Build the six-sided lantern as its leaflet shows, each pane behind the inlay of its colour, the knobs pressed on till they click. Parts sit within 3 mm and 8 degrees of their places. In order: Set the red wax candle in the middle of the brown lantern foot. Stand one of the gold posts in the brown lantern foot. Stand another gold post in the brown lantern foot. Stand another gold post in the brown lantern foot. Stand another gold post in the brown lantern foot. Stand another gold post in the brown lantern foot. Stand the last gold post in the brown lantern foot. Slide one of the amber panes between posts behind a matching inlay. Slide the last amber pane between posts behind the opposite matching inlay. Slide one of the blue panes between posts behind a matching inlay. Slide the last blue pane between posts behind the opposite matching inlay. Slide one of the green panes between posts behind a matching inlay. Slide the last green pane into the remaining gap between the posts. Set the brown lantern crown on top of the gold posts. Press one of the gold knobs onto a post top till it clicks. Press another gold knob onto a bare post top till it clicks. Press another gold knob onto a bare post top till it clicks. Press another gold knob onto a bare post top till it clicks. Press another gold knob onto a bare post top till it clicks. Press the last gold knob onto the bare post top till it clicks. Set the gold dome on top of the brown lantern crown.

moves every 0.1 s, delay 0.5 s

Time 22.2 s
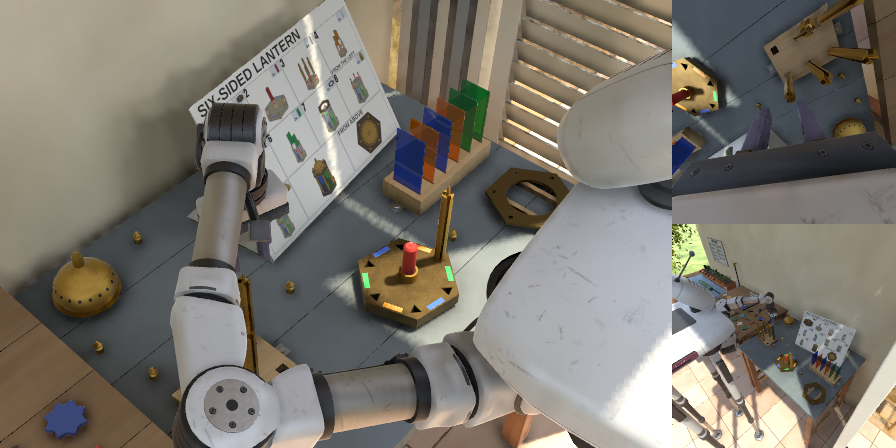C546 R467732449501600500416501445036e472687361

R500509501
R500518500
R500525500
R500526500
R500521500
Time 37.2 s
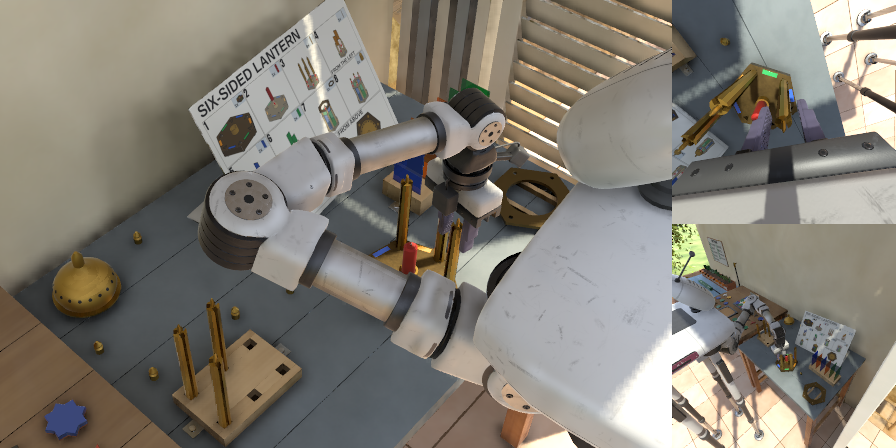C546 R545743474500600499560499420036e473677421

R491471496500498500500
R477476491500496500500
R463482485500494500500
R455486481500493500500
R452490480499493500500
R451493480499493500500
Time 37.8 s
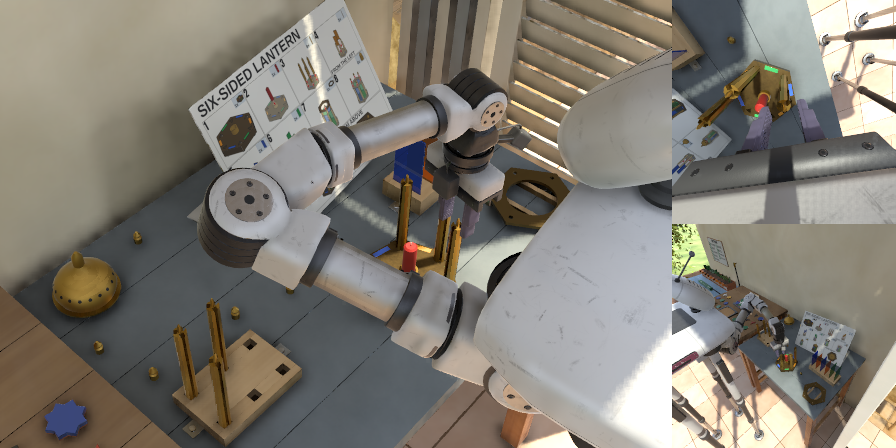C546 R543732473500600500561500421036e473672417

R451495480500493501500
R451496480500493501500
R450497480499493501500
R450498480499492500500e508502458
R451499480500492500500e513493459
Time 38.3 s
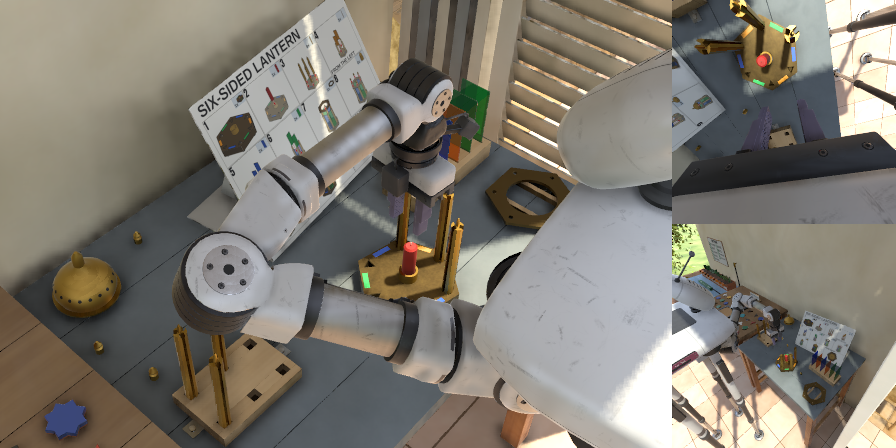C546 R517725463501600500571499430036e469676391

R451500480500493501500e512497464
R450502480500493501500
R450504480500493500500
R451506480500493500500
R452509480500493501500
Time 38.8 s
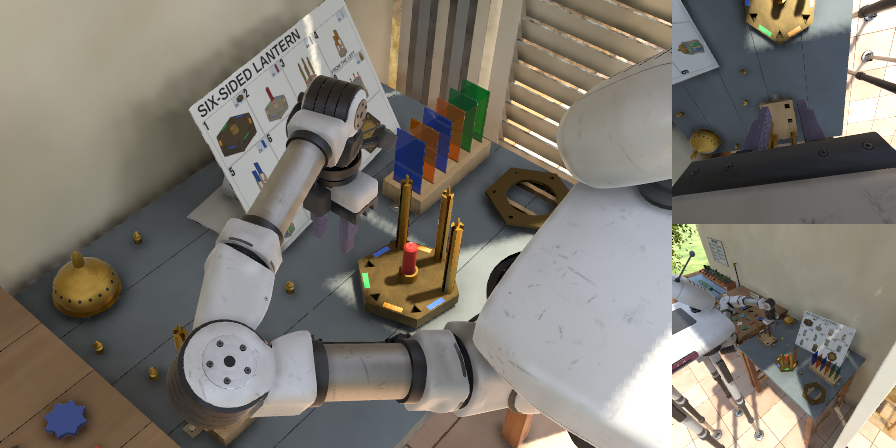C546 R491723452501600500580499440036e472679367

R455512482500493501500
R467515487499494501500
R480515492499496501500
R491510497
hold
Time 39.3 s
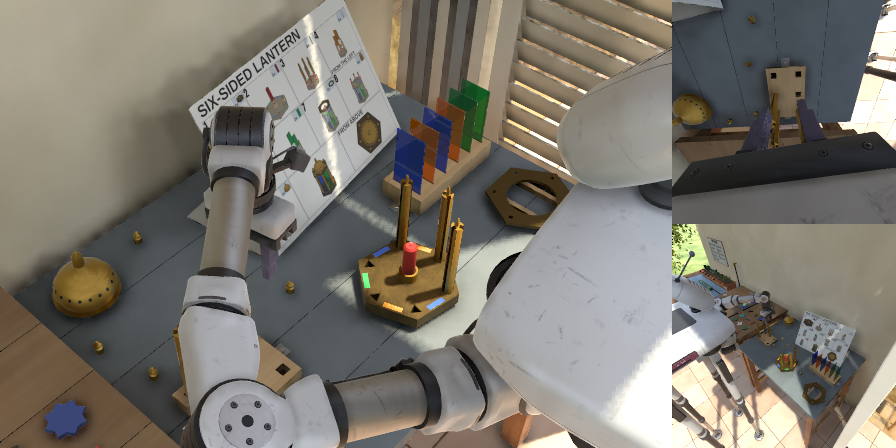C546 R465727441501600500587499451036e476684354

hold
hold
hold
R500509500501499500500
R500519500
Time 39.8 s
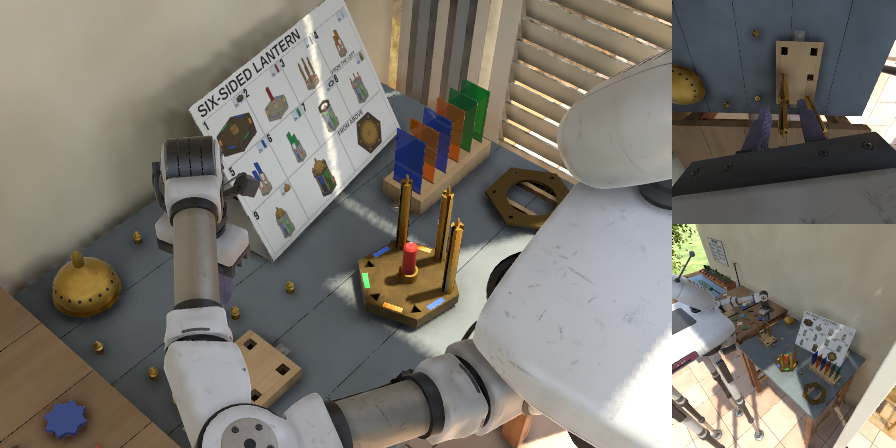C546 R457732438500600500589500455036e477687351

R500525500500499500500
R500526500
R500521500
R500515500
R500508500
hold
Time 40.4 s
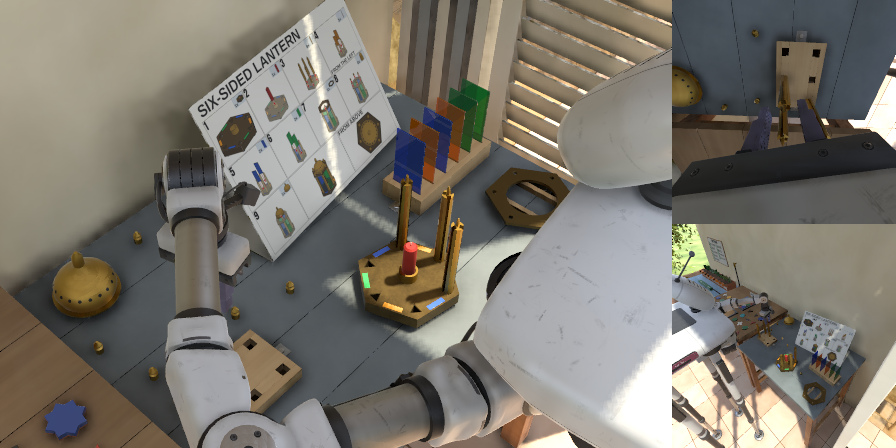C546 R457740438500600500590500456036e476690351

hold
R500499500500500500464
hold
hold
hold
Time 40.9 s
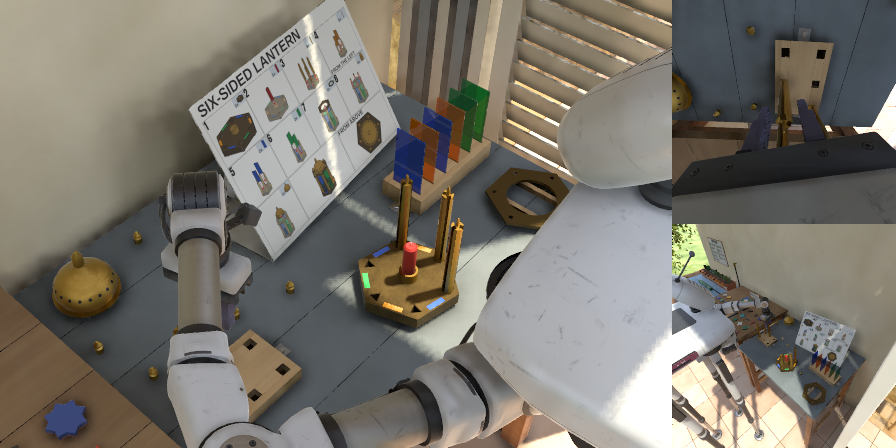C546 R457745438500600500590500456036e476693350

hold
hold
hold
hold
R500488500
R501477501
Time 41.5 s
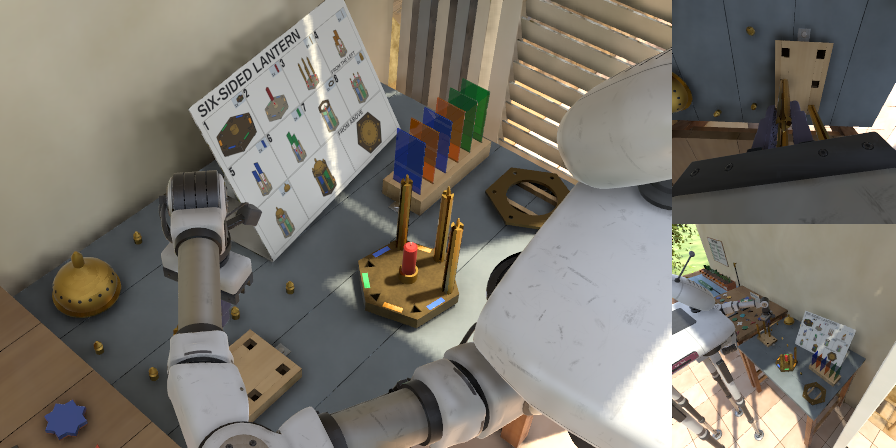C546 R457745438500600500590500456018e476693350

R508473507500502500500
R516475514500505500500
R527480524500508500500
R535484531500509500500
R539489534500509500500
R540492534500509500500
R540495535500509500500
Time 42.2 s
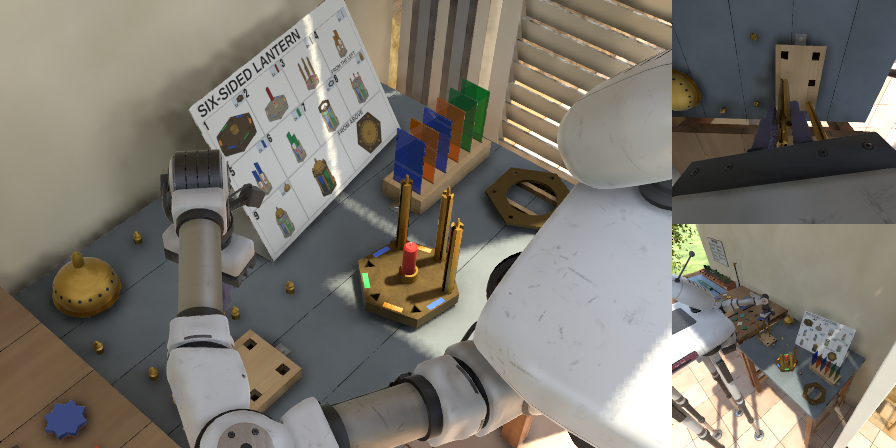C546 R462734442500600500588500452018e476688353

R540497536500509499500
R540499535500509499500
R540501535500509500500
R541503535500509500500
R540505535500509500500
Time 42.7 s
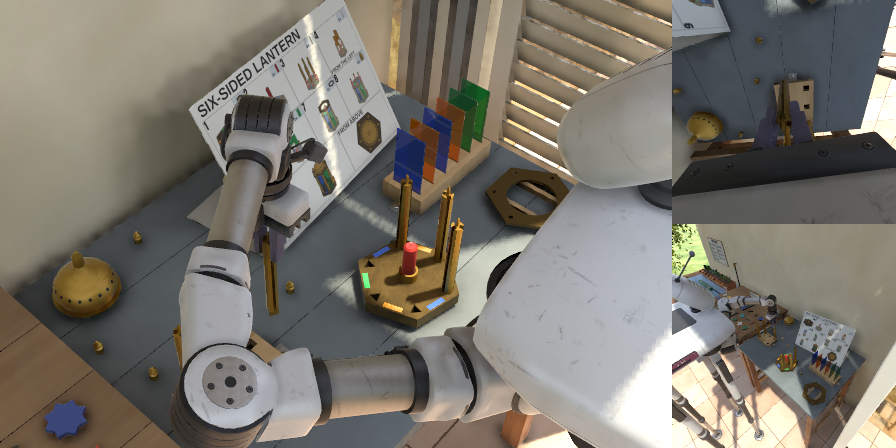C546 R483729460500600499578500438018e470682370

R538509534501509500500
R535513531501509499500e502507544
R526516522500507499500
R516516513500505500500
R506510506501502500500
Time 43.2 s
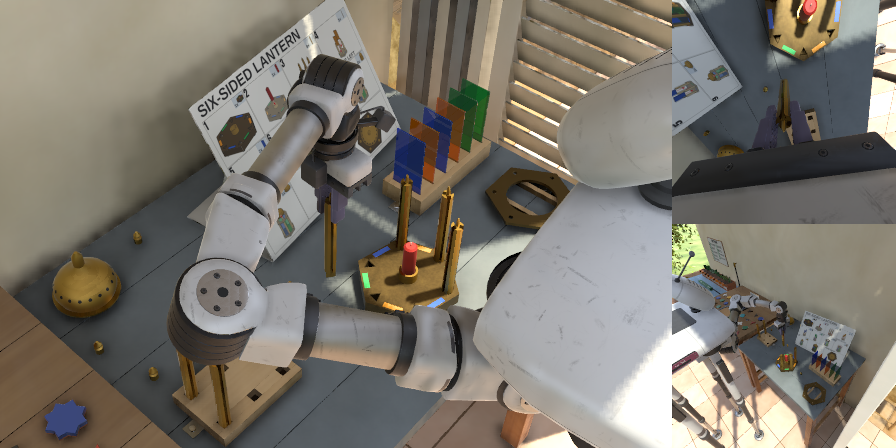C546 R502730477500600499568499427018e468678396

hold
R500500499
hold
R500500500
R500502500
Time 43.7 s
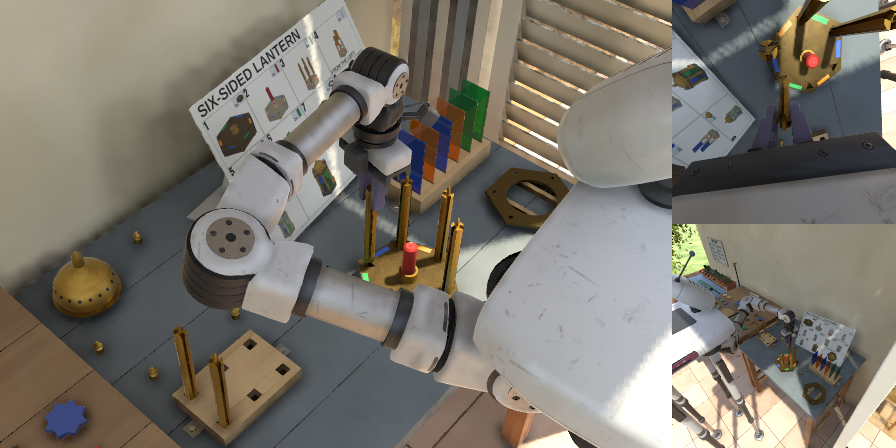C546 R514737488500600499560500420018e469681411

R500504500
R500507499
R500509500
R499511500
R500511500
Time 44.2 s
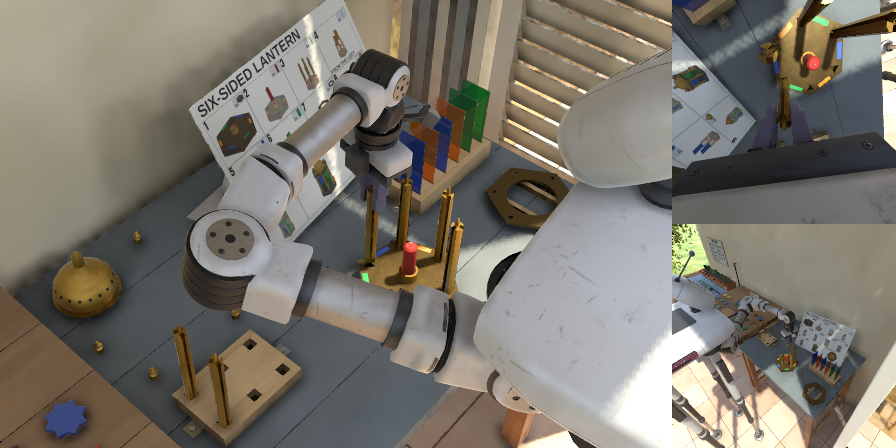C546 R514738488500600500560500420018e469682411

R500507500
hold
hold
R500501500500500500518
hold
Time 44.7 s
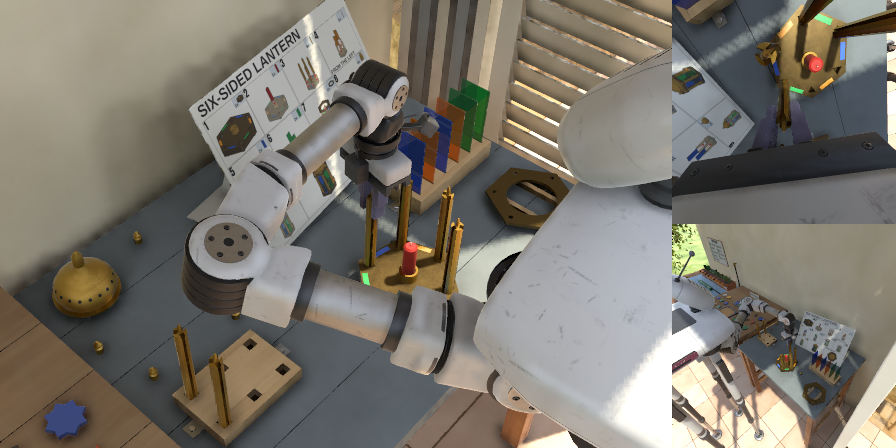C546 R514743488500600500560500420018e468684411

hold
hold
hold
hold
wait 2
R500487500
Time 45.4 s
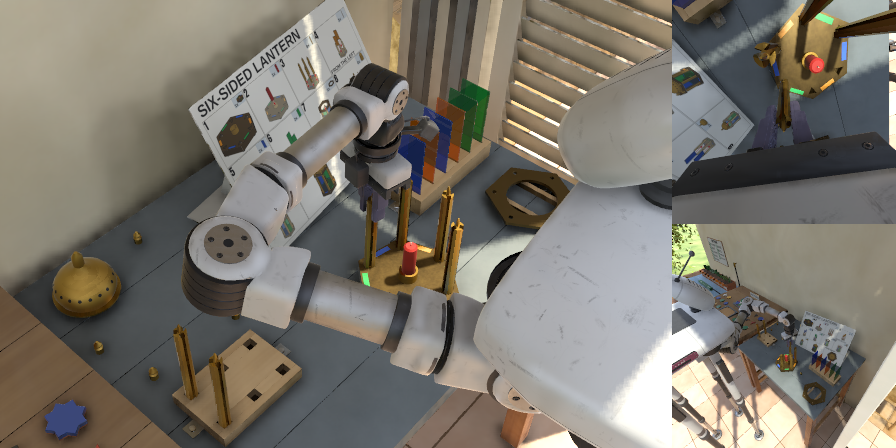C546 R514743488500600500560500420032e468684411

R499474499
R496469495500499500500
R492471489500497500500
R483476477500495500500
R474481465500493500500
R468486457500492500500
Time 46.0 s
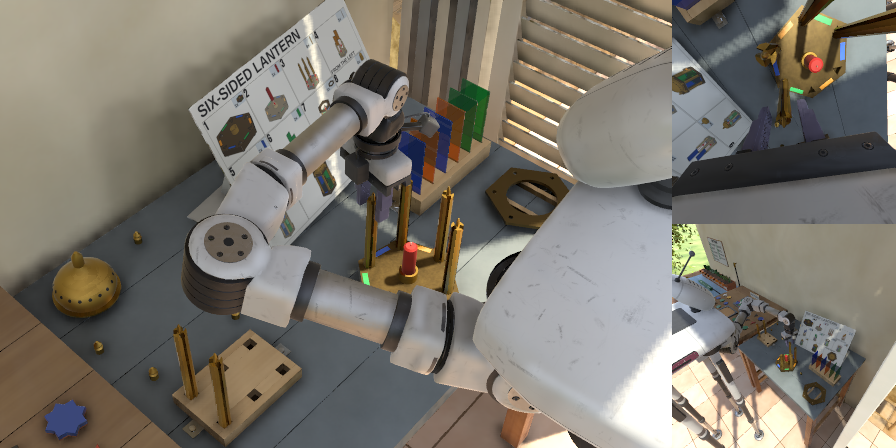C546 R514738488500600500560500420036e469682410

R467490455499492500500
R467494455499492500500
R466495455499492500500
R466497454499492500500
R466498454499492500500e519496444
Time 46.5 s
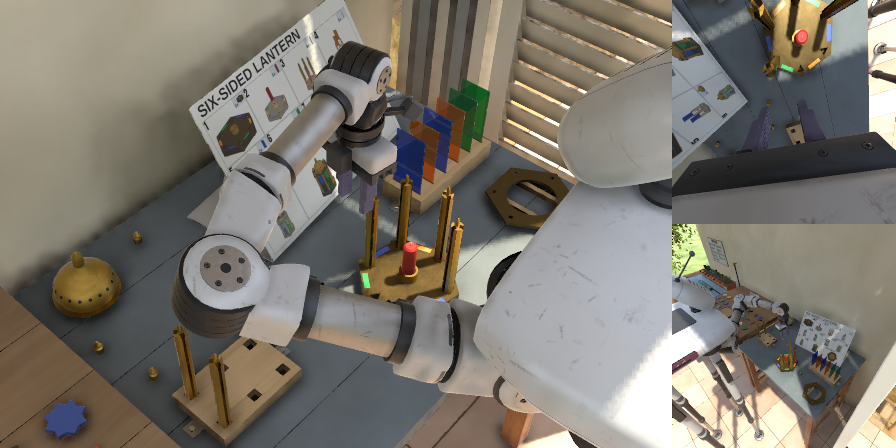C546 R503726474500600501568500426036e468678391

R466500454500492500500e523496446
R466501454500492500500e523503452
R466503455500492500500
R466505455499492500500e525501461
R466509455499492501500e528494464
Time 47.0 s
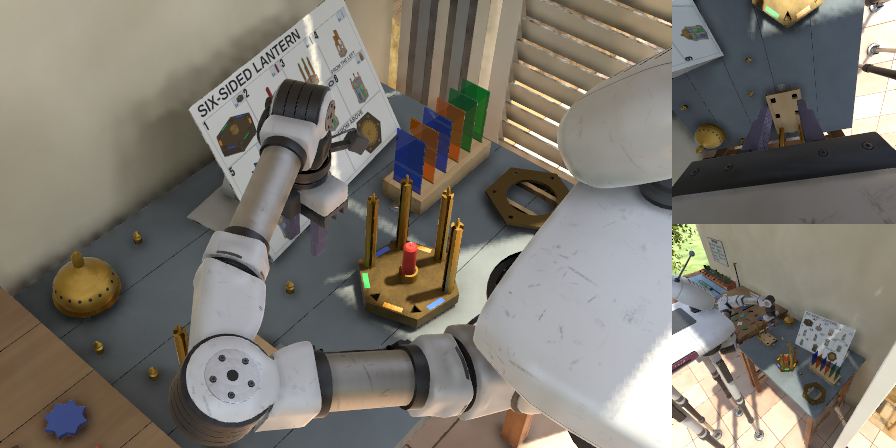C546 R484723447500600500579500438036e474679361

R469512458499493501500e525498470
R477515469500494500500e516508479
R485516481500495500500
R493511492
R498504498
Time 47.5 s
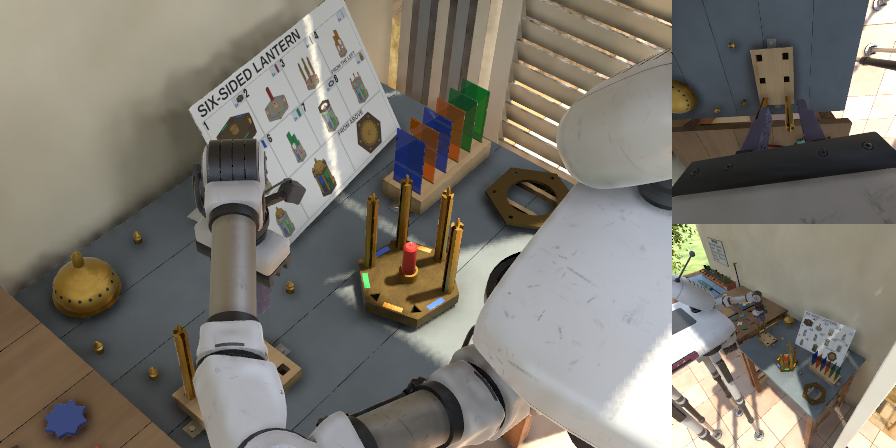C546 R467726424500600500586500449036e487680338

hold
hold
R500509500
R501518500500499500500
R501525500
